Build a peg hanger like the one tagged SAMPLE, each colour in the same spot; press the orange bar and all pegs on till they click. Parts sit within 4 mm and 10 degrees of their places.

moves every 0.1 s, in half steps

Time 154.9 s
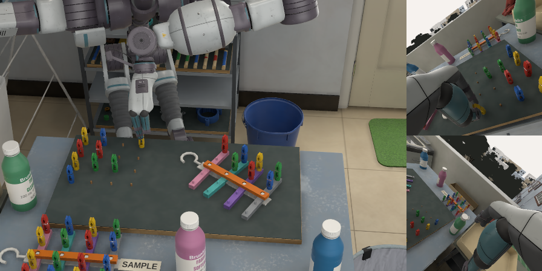C538 R361718612500600501525501403119t521486652i530630654m506630655e289742688 L455790620501600500492500600000t521459653i525432655m509446588e565715672

L500480500t502483495m500500496
L514470495500502500500i503518493m500500496
L540468486500510500500
L570472477499518501500m500500496e568510553
L591482470497522500500e582520565
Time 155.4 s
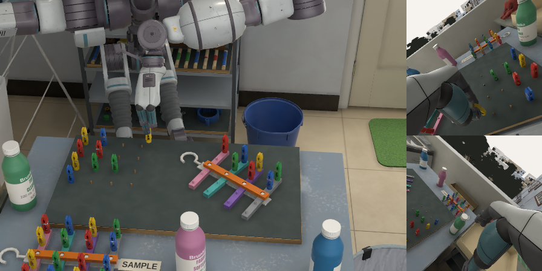C538 R361718612500600501525500403119t521486652i530630654m506630655e289742688 L463783617501600500500500600000t521459653i525432655m509446582e574715679

L598490466497524500500m500499497e587532569
L598496466499526501500e580540568
L598498466499526501500e574542568
L600498465497524503500e567538569
L595504466497522503500
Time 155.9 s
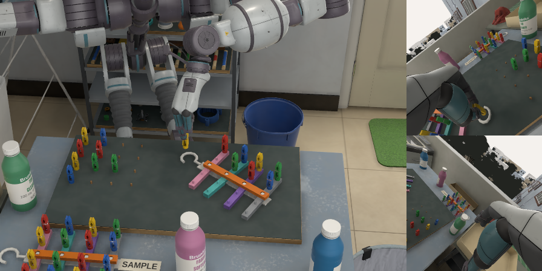C538 R361718612500600500525500403119t521486652i530630654m506630655e289742688 L490781607500600498523502597000t521459653i525432655m509445580e594725697

L591506467497522500500
L577506473497520500500
L557508478499514501500
L534506486499508501500e512508519
L514504495e504502507
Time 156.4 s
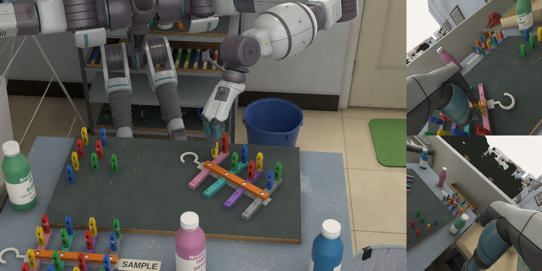C538 R362718612500600501525501403119t521486652i530630654m506630655e290742688 L508783601498600496538504592000t521459653i525432655m509445580e603732707

Le501502501
hold
hold
L504506501497502503500
L508508503494502508500
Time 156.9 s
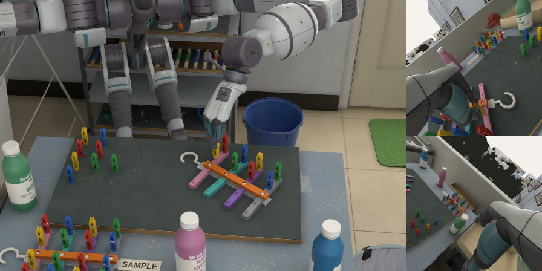C538 R361718612500600501525501403119t521486652i530630654m506630655e289742688 L508783600497600495539506592000t521459653i525432655m509445580e603733707

L508508503
L504506501
L500514500
L499522499
L500522500
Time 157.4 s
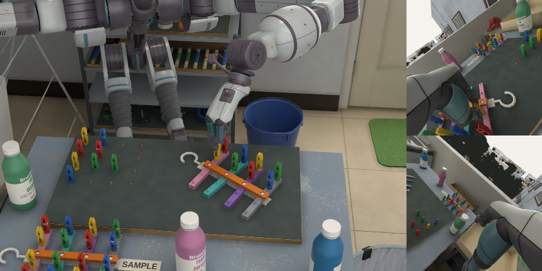C538 R361718612500600500525500403119t521486652i530630654m506630655e289742688 L509785601494600493539509592000t521458653i525432655m509445580e605736709

Lt504484495i503517493m500499499
hold
L500508500
Lt504480493i503521491
L501510499t505469487i505532484m500501501
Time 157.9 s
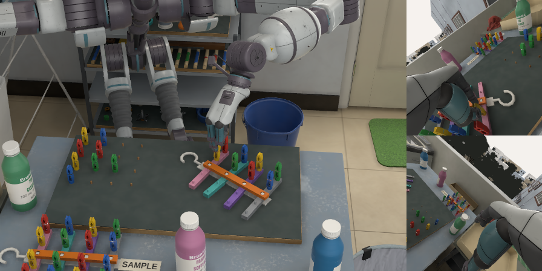C538 R361718612500600500525500403119t521486652i530630654m506630655e289742688 L509786601494600493539509592000t522458653i525432655m509444579e605736709

L503512497t505466485i506534482
L504522499t506466485i507535482m500501500
L504532499m500500499
L504532499t504467486
L506530497
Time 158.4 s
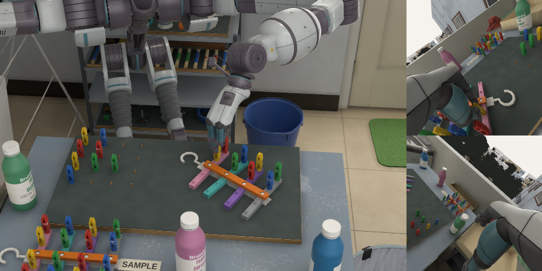C538 R361718612500600500525500403119t521486652i530630654m506630655e289742688 L509787601494600492539509592000t521457652i525432655m509445579e605737709

L503516497e499498499
L500502500501502499500e497488500
L503500497501512499500
L504500496500520500500
L504498499500514500500
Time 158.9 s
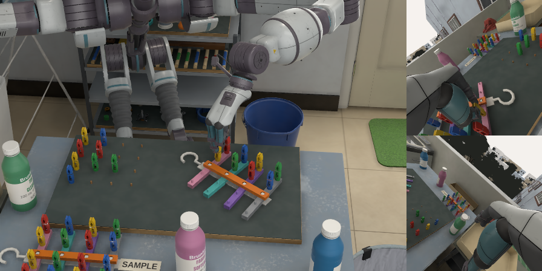C538 R361718612500600501525501403119t521486652i530630654m506630655e290742688 L509787600494600494546508588000t521457652i525432655m509445579e605737710

L503494500
hold
hold
hold
hold
L500494500
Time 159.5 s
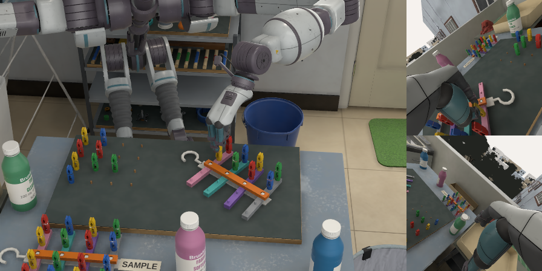C538 R362718612500600501525501403119t521486652i530630654m506630655e290742688 L510786600494600494548508587000t520457652i525432655m509445579e605737710

L500492500
L500492500
hold
hold
hold
L500506500
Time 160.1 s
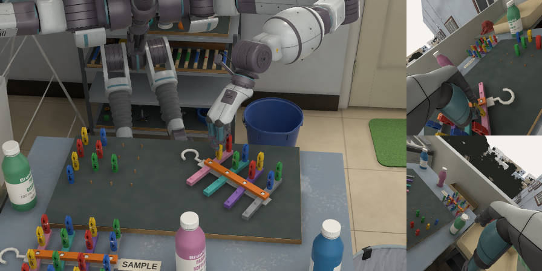C538 R362718612500600501525501403119t521486652i530630654m506630655e290742688 L510785600494600494548508587000t520457652i525432655m509445579e605736710

L500512500
L500510500
hold
hold
Lt505475490i505528487
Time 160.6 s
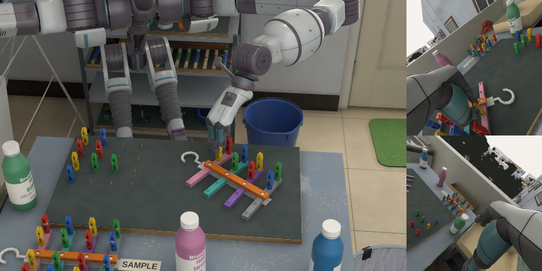C538 R362718612500600501525501403119t521486652i530630654m506630655e290742688 L510787600494600494548508587000t520457652i525432655m509445579e605737710

L500498500t502491498i502510497
L500500500t500501500i499500500
L500502500i499499500
L500500500t500500499
L500494500t500500499i500500499
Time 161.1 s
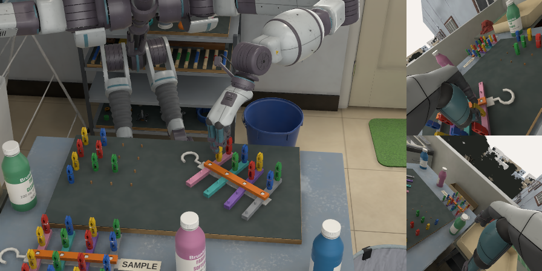C538 R361718612500600501525501403119t521486652i530630654m506630655e290742688 L510786600494600494548508587002t520460652i524430656m509445579e605737710

L500484500t500502499i500498499
L496474499t501506500i499491499m500501503
L473466495500496500500t501511501i498485499m500500505e485476481
L446466491501490499500i498487500m500503507e471464461
L413480484503486497500t501505501i499493500m500501508e454458438
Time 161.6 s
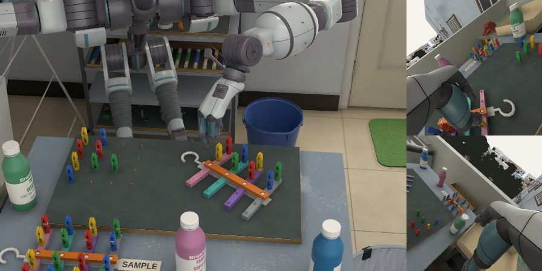C538 R362718612500600500525501403119t521486652i530630654m506630655e290742688 L502779599494600494543508590018t520470653i523416654m509447585e602733706

L389494480503482497500t501500501i500499501m500500506e439460420
L382502478503482497500t501498501m500499505e425462411
L382500478501482499500e419464414
L383500480501480499500t500499500m500500503e411462417
L382500478501480499500e404466418
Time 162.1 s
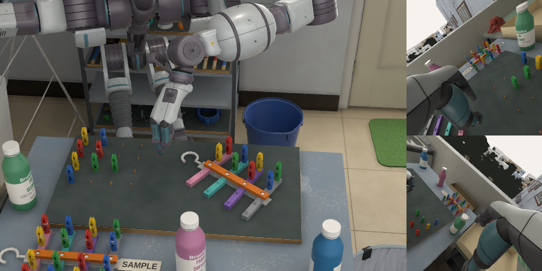C538 R362718612500600501525501403119t521486652i530630654m506630655e290742688 L470779593497600497527504596017t521468653i523416655m509446591e581722683

L382500478501480499500m500499502e397468422
L382500478501480499500e391472428
L382500478501482499500e384476432
L382504478501482499500e381482437
L382504478500480497500e375486443
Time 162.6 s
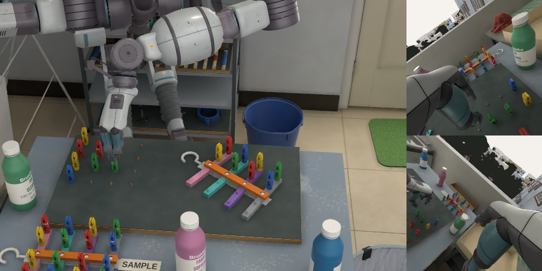C538 R362718612500600501525501403119t521486652i530630654m506630655e290742688 L438780588499600499508501600017t521468653i523416655m509445593e551715664

L383508480500480497500e372488451
L387510481501482499500e378494460
L400512483501484499500e387504467
L424514485500488500500e413510476
L448516489499492499500e442522481
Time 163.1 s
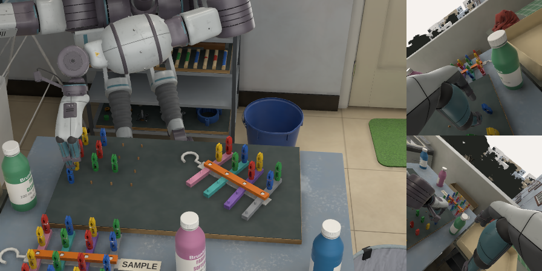C538 R361718612500600501525501403119t521486652i530630654m506630655e290742688 L412783583501600501493499600017t521468653i523416655m509445593e519715653

L476508495e475520488
L494504500e494506497
L501500501499500501500e501504499
L500500500e503502500
hold
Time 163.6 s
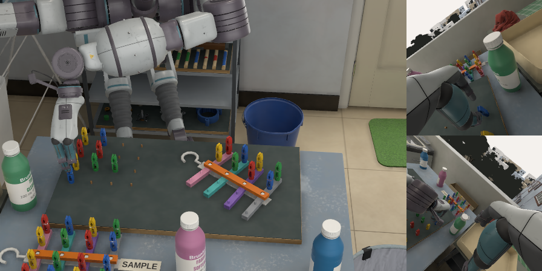C538 R362718612500600501525501403119t521486652i530630654m506630655e290742688 L410783583501600500492500600017t521468653i523416655m509445593e516718652

hold
L500518500t500498500i500503500
L501534501t500495500i500506500
L500534500t500495500i501506500
L500522500t500495500i501506500e500524492
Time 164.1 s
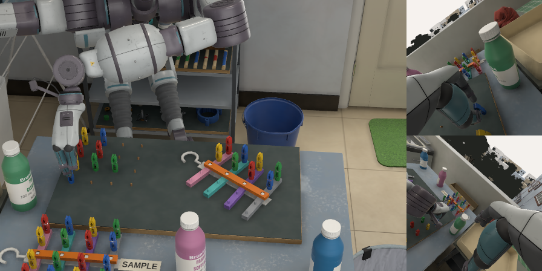C538 R362718612500600501525501403119t521486652i530630654m506630655e290742688 L410789583501600500492500600010t521464653i523421655m509445593e516720651

Lt500496500i501506500e503518494
Lt500496500i501506500
L500500500t500496500i501506500
Lt500495500i501506500
Lt500495500i501506500
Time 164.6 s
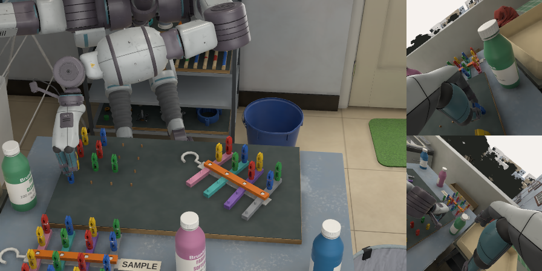C538 R362718612500600501525501403119t521486652i530630654m506630655e290742688 L410790583501600500492500600001t522459654i525429656m509445593e517723650

L500498500t500497499i500504498
L500486500t501491497i501511496m500500497
L507474499t501484494i502516493m500501496
L537472495500504500500t502482494i503517493
L571476487500508500500i503518493m500500496
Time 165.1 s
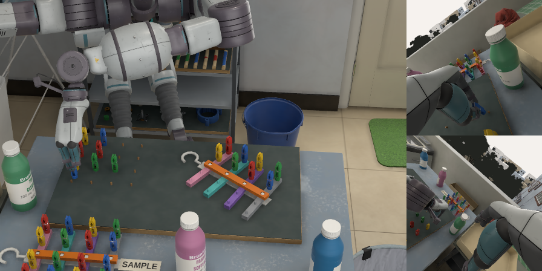C538 R361718612500600501525500403119t521486652i530630654m506630655e290742688 L415785582501600500495500600000t521457653i524431655m509446589e520721651

L598482480499512501500m500500496e592496523
L609488478499514501500m500500496e600500528
L614490476500514500500m500500496e603512531
L614494476500512500500e600518534
L612494478499512501500m500500496e594516537
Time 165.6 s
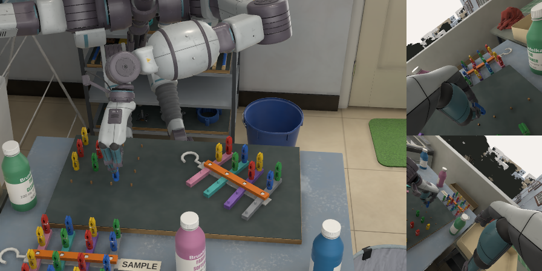C538 R361718612500600501525501403119t521486652i530630654m506630655e290743688 L444782576500600498507502600000t521457653i524431655m509446583e546723658

L613496479500514500500e588516540
L615496478500514500500m500500497e581516541
L615500478500512500500e581524544
L614498476499512501500m500499498e576526544
L612500478499514501500e566522542
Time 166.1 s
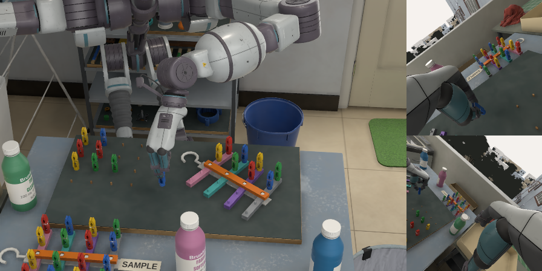C538 R362718612500600500525500403119t521486652i530630654m506630655e289742688 L475781569500600497520503598000t521457653i524431655m509445579e569728670

L612500478500514500500e560522542
L612500478500512500500e555526539
L614500476499512501500e550528538
L613504479499512501500e545530535
L614502476499512501500e539528532
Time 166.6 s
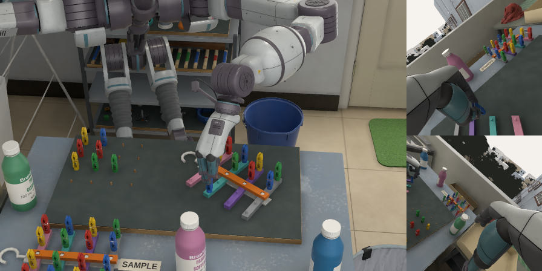C538 R362718612500600500525500403119t521486652i530630654m506630655e289742688 L506781563499600497532504595000t521457653i524431655m509445579e583735680

L611504476499514501500e532524527
L605504479500512500500
L594502482499510499500
L575506486499508499500
L551506489500506500500
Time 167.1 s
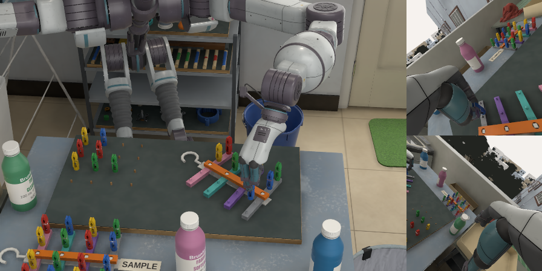C538 R362718612500600500525500403119t521486652i530630654m506630655e290742688 L531783557498600496541505591000t521457653i524431655m509445579e590742686

L526506495500502500500
hold
L500498500499500499500
hold
hold
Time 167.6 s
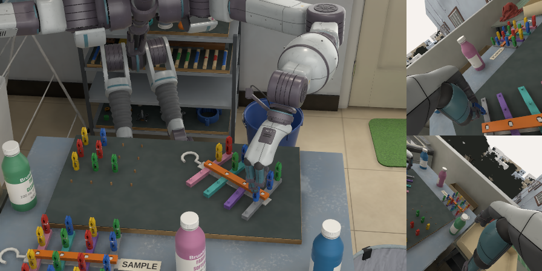C538 R361718612500600501525501403119t521486652i530630654m506630655e290742688 L533783557498600496542505591000t521457653i524431655m509445579e591743686

L499502499503500500500
L497508500504500501500e496496496
L497516500e499500499
L500520500e500506497
hold
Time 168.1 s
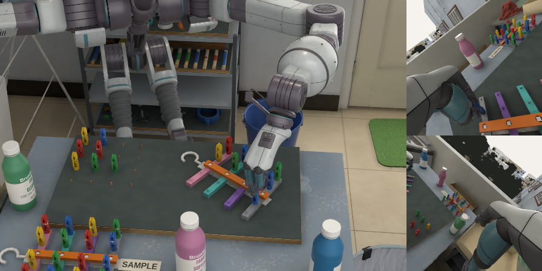C538 R361718612500600501525501403119t521486652i530630654m506630655e290742688 L532786557498600498542503591000t521457653i524431655m509445579e590744686

L500506500
hold
hold
L503506500t503479493i504521492
L503512500t504468487i506532485m500500501
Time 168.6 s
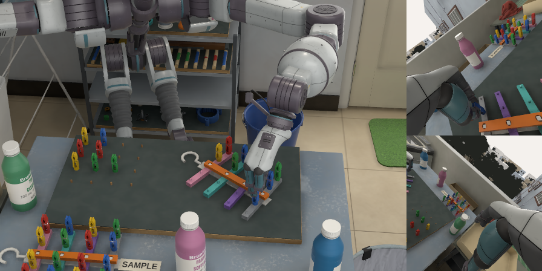C538 R361718612500600501525501403119t521486652i530630654m506630655e290742688 L532787557498600497542504591000t521457653i525431655m509445579e590744686

L504520499t505465485i507535483
L504530499i506535482m500499500
L504532499
L504528499t505466485
L501514499
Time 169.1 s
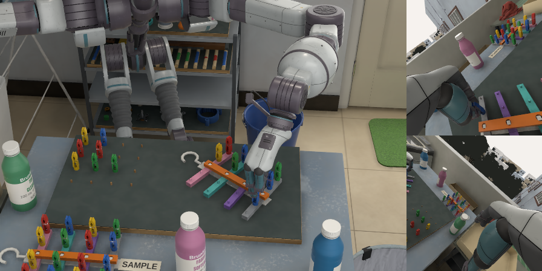C538 R361718612500600500525500403119t521486652i530630654m506630655e290742688 L532787557497600497542504591000t520455652i525431655m509444579e591745686

L500502500503502500500
L497498503501512499500
L496498504501518499500
L496496504500514500500e497500497
L499492501
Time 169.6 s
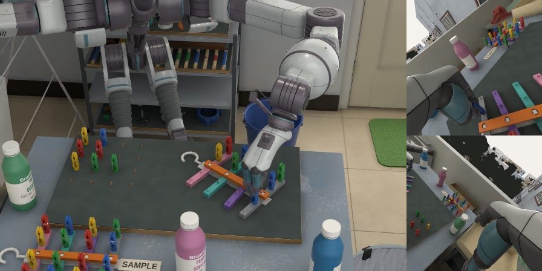C538 R362718612500600501525501403119t521486652i530630654m506630655e290742688 L532787558498600498551503586000t520456652i525431655m509444579e590746685

hold
hold
hold
L500502500t502482494i503519493
L500504500t501500500i500501500
Lt500501500i500499500
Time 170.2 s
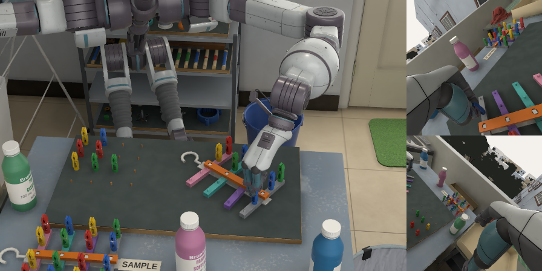C538 R362718612500600501525501403119t521486652i530630654m506630655e290742688 L532787558497600498551503586000t520456653i524430655m509444579e590746685

L500500500
L500498500t500500499i500500499
L500494500t500501500i500500499
L500484500t500504500i499496500m500500501
L494476503t501508500i499490499m500499504
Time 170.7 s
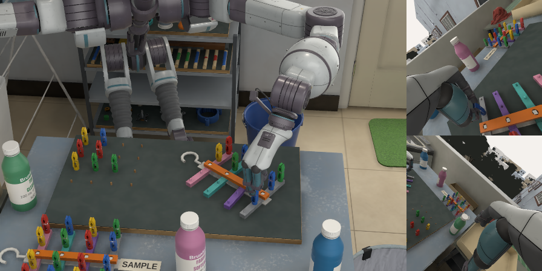C538 R362718612500600501525501403119t521486652i530630654m506630655e290742688 L532785558497600497551503586003t520460653i524427655m509444579e590745685

L467478515500494500500t501511500i498487499m500502508
L437486530501490499500t501507501i499491500m500504507e501472507
L412492541501486499500t501503501m500501507e499470504
L397494546500484500500m499500506e494468500
L392498552500484500500m499498504e490470496
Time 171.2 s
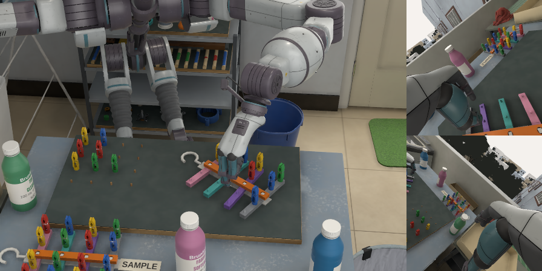C538 R361718612500600501525501403119t521486652i530630654m506630655e290742688 L514782566498600498542503591018t521469654i523415655m509446590e589738686

L392496552503484500500m500500503e482470487
L390498551503482500500e475466483
Re501502499 L390500551501482499500e469468474
L392504552501482499500e464472471
L390494551500484500500e452464465
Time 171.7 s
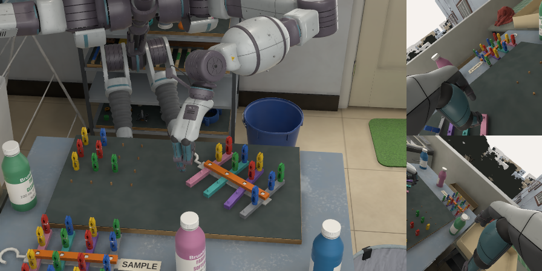C538 R362718611500600500525501403119t521486652i530630654m506630655e290742688 L485781580499600498526502597017t521469654i523415655m509446592e582730681

L390502553503484500500e444468460
L390502551503482500500e441468459
L390502551501482499500e431470455
L390502551501484499500e422470454
L390502551501484499500e417470455
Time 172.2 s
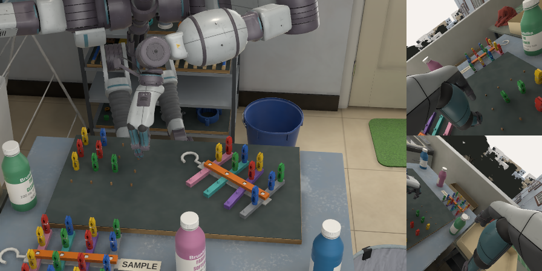C538 R362718612500600501525501403119t521486652i530630654m506630655e290742688 L455781595500600499509501600017t521469654i523415655m509446592e564721669

L393504551501484499500e410470456
L399504548501484499500e409472460
L406506544501484499500e413478465
L426508536500488500500e427486473
L449506525500492500500e451490484
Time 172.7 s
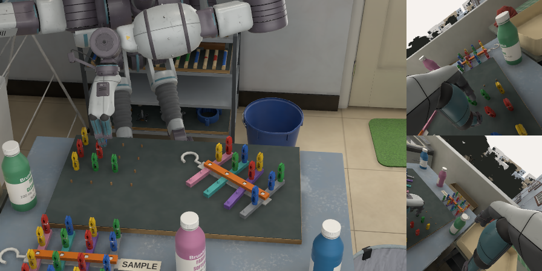C538 R361718612500600501525501403119t521486652i530630654m506630655e290742688 L429783608501600500495500600017t521469654i523415655m509446592e541715659

L476504512
hold
hold
L500502500
hold
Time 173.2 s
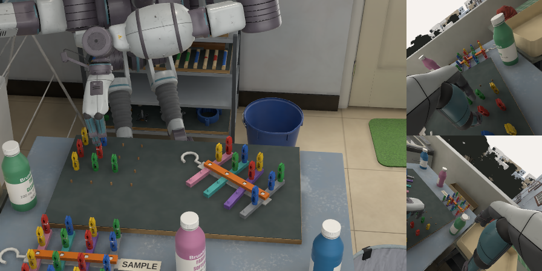C538 R362718612500600501525501403119t521486652i530630654m506630655e290742688 L426783609501600500493500600017t521469654i523415655m509446592e538714658

hold
hold
L499500501
hold
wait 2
L501516499t500495500i500503500
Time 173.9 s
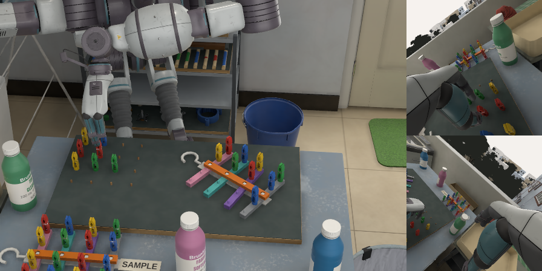C538 R361718612500600501525501403119t521486652i530630654m506630655e290742688 L426784609501600500493500600017t521469654i523415655m509446592e538715658

L501532499t500494500i500505500
L501532499t500494500
L500522500t500495500i501505500
Lt500495500i501505500
Lt500495500i501505500
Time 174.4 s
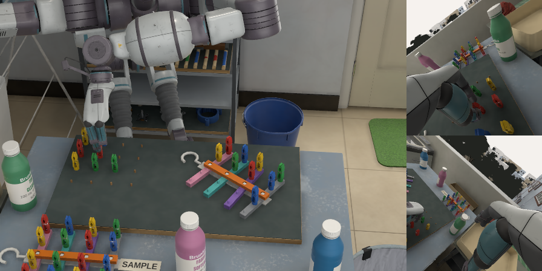C538 R362718612500600501525501403119t521486652i530630654m506630655e290742688 L426790609501600500493500600005t522460654i524423655m509446592e538718657

L500500500t500495500i501505500
Lt500495500i500505500
Lt500495499i500505500
Lt500497499i500502499
Lt501490497i502508497m500500498
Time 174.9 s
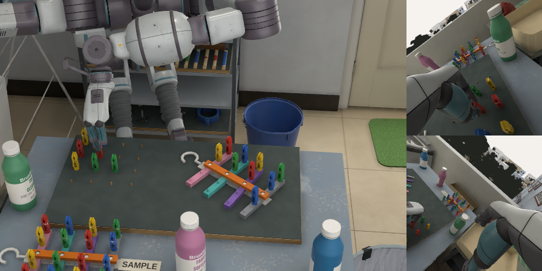C538 R362718612500600501525501403119t521486652i530630654m506630655e290742688 L426790609501600500493500600000t522456654i524427655m509446592e538718657

L501500499t501484494i502515494m500501496
Lt502483494i503517494
Lm500500496
Lt502484495m500500496
Lm500500496
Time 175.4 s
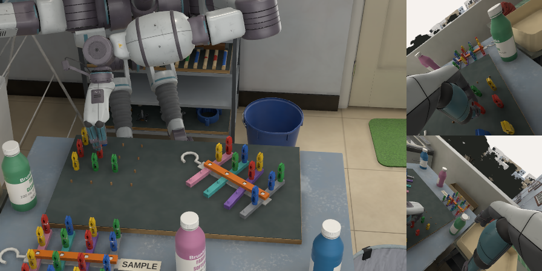C538 R362718612500600501525501403119t521486652i530630654m506630655e290742688 L426790609501600500493500600000t522454653i525428655m509446586e538718657

L500492500m500500496
L500478500e500484506
L517470492500502500500m500500496e520480514
L548472481500508500500
L580478467500512500500
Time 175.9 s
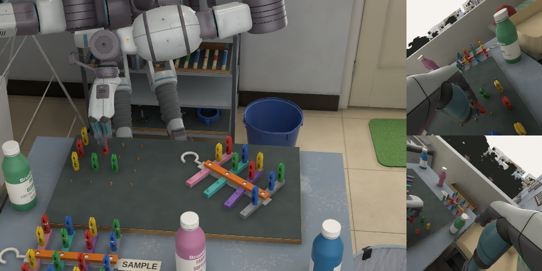C538 R361718612500600500525500403119t521486652i530630654m506630655e290742688 L433784606501600500497500600000t522454653i525428655m509446581e543716660

L601484458499514501500i502517494m500499498e594516540
L610490452499516501500e600522545
L610492452499516501500e594522548
L610494452499516501500m500499499e586526548
L611498454499516501500e580532548
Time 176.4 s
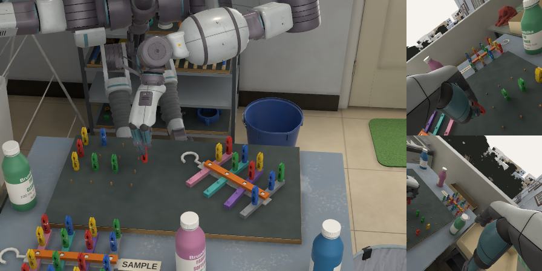C538 R361718612500600500525500403119t521486652i530630654m506630655e289742688 L462782593500600499512501599000t521454653i524428655m509445579e568721671

L611498454499516501500e571530548
L610498452499516501500e564530546
L610500452497514500500e557534542
L610500452497514500500e552528542
L610502452499516501500e543530536
